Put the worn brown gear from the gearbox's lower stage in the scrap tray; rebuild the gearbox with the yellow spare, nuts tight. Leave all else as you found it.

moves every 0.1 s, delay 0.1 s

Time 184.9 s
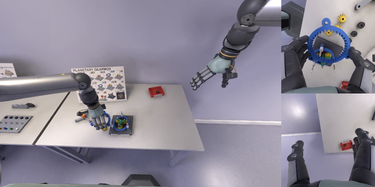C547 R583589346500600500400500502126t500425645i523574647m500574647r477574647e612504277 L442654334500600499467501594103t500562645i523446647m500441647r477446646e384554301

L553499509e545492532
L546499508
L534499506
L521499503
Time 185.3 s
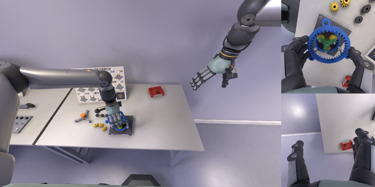C547 R583589345500600500400500502126t500425645i523574647m500574647r477574647e612504277 L462654338500600498467501594103t500562645i523446647m500441647r477446646e400552311

L508499500
hold
hold
L499499499
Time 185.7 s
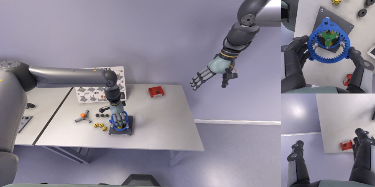C547 R583589345500600500400500502126t500425645i523574647m500574647r477574647e612504277 L464654339500600499467501594103t500562645i523446647m500441647r477446646e402553312

hold
hold
L499499500
hold
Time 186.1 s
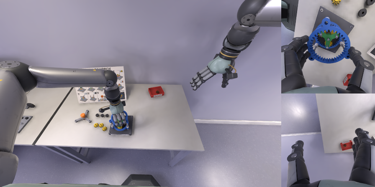C547 R583589345500600500400500502126t500425645i523574647m500574647r477574647e612504277 L464654339500600499467501594103t500562645i523446647m500441647r477446646e402553312

L498499499
hold
hold
hold
L500501497
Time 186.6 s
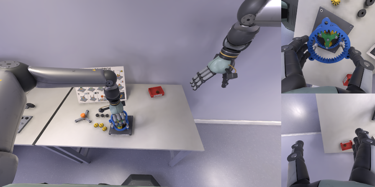C547 R583589345500600500400500502126t500425645i523574647m500574647r477574647e612504277 L464654339500600499467501594103t500562645i523446647m500441647r477446646e402553312

L500503496
L499504497
L499504498
L499504499
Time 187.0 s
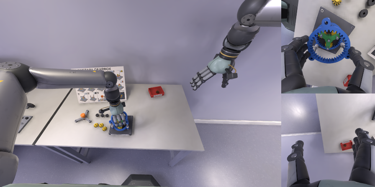C547 R583589345500600500400500502126t500425645i523574647m500574647r477574647e612504277 L464655338500600499467501594103t500562645i523446647m500441647r477446646e402554312

L499505499
L500505499
L500505498
L499505498
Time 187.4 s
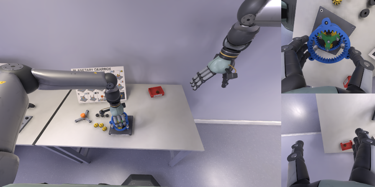C547 R583589345500600500400500502126t500425645i523574647m500574647r477574647e612504277 L464658338500600499467501594103t500562645i523446647m500441647r477446646e402555313

L499505499
L499505499
L499505499
L499505499
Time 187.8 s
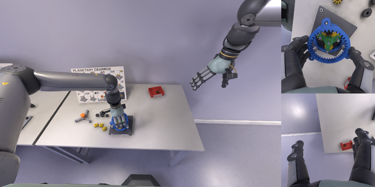C547 R583589345500600500400500502126t500425645i523574647m500574647r477574647e612504277 L464660338500600499467501594103t500562645i523446647m500441647r477446646e403557313

L499505498
L499505498
L499505499
L499505499
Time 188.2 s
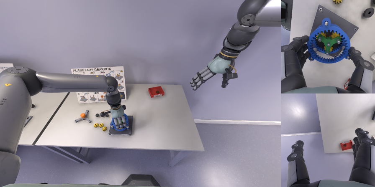C547 R583589345500600500400500502126t500425645i523574647m500574647r477574647e612504277 L464663338500600499467501594103t500562645i523446647m500441647r477446646e403558313

L499505498
L499505498500500500500
L499505499
L499506499
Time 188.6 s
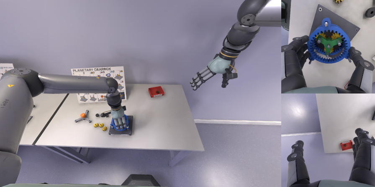C547 R583589345500600500400500502126t500425645i523574647m500574647r477574647e612504277 L464665338500600499467502594103t500562645i523446647m500441647r477446646e404560313

L499505498
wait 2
Lt500484502i500508501m500506501r500511501
Lt500493501i500503500m500503500r500505500
Lt500501500i500499500m500499500r500499500
hold
Li500499500m500499500r500499500
Lt500500501i500499500m500499500r500499500
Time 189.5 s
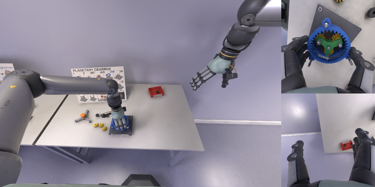C547 R583589345500600500400500502126t500425645i523574647m500574647r477574647e612504277 L464667338500600498467501594108t500565645i523445647m500440647r477444646e404561313

Lt500501500i500498500m500498500r500498500
Lt500504500i500493500m500494500r500493500
Lt500507500i500489500m500490500r500489500
Lt500507500i500489500m500490500r500488500
Lt500503500i500492500m500495500
Lr500497500
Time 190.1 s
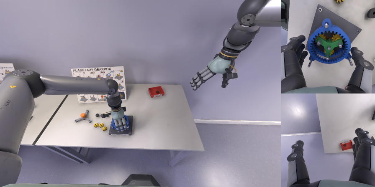C547 R583589345500600500400500502126t500425645i523574647m500574647r477574647e612504277 L464667338500600498467502594125t500572644i523433647m500429647r477432646e404561313

Lm500502500
Lm500502500
hold
L499493499
L500485499
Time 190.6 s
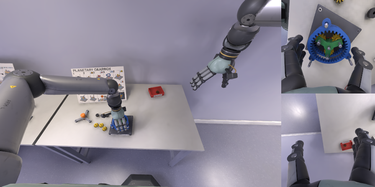C547 R583589345500600500400500502126t500425645i523574647m500574647r477574647e612504277 L464666338500600498467502594123t500571644i523431647m500431647r477431646e404560313

L500474500
Re498500503 L500466499e498479499
L500468499e501474500
L499476499e502475500
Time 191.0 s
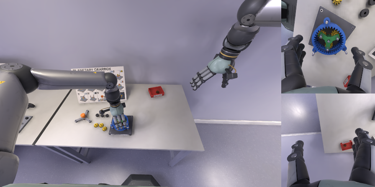C547 R583589345500600500400500502126t500425645i523574647m500574647r477574647e612504277 L464654338500600499467501594123t500571644i523431647m500431647r477431646e402552312

L499485499e502484500
hold
hold
hold
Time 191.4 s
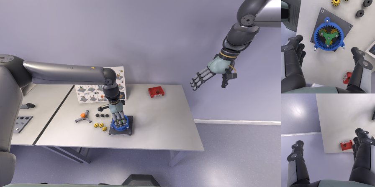C547 R583589345500600500400500502126t500425645i523574647m500574647r477574647e612504277 L464650338500600499467501594123t500571644i523431647m500431647r477431646e402548312

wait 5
Lr500499500
Lt500501501i500493498m500499500r500493498
Lt500502501i500483493m500498500r500483494
L500499498t500504501i500472486m500496500r500474488
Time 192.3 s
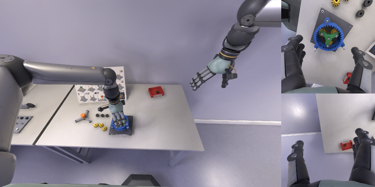C547 R583589345500600500400500502126t500425645i523574647m500574647r477574647e612504277 L464650338500600498467501594124t500572645i523428646m500430647r477427646e402548312

Lt500503500i500479489m500496500r500478488
Li500485491r500486491
Li500491493r500490492
L499500499i500494495
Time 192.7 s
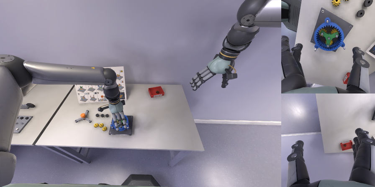C547 R583589345500600500400500502126t500425645i523574647m500574647r477574647e612504277 L464650338500600499467501594126t500575645i523402633m500426647r477403634e402548312

hold
L497500498500501500500t500497500m500503500
L491501497500504500500t500494500m500506500
L485502496500507500500t500491500m500509500
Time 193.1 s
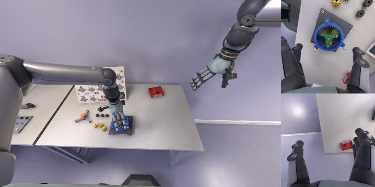C547 R583589345500600500400500502126t500425645i523574647m500574647r477574647e612504277 L463651338500600498468502595126t500574645i523400631m500427647r477398629e401548312

L480503495500510500500t500490500m500510500
L478503495500511500500t500490499m500510499
L478503495500511500500t500492499m500510499
L477503495500510500500t500493500m500510500
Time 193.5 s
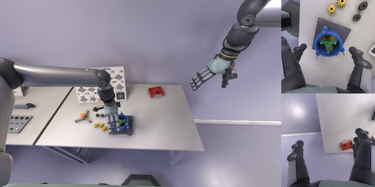C547 R583589345500600500400500502126t500425645i523574647m500574647r477574647e612504277 L455652336500600498482502598105t500562645i523400631m500440647r477398629e395548308

L477503495500510500500t500494500m500510500
L478503495500511500500t500494500m500511500
L478504495499511500500t500493500m500511496
L479504495499510500500t500492500m500511492
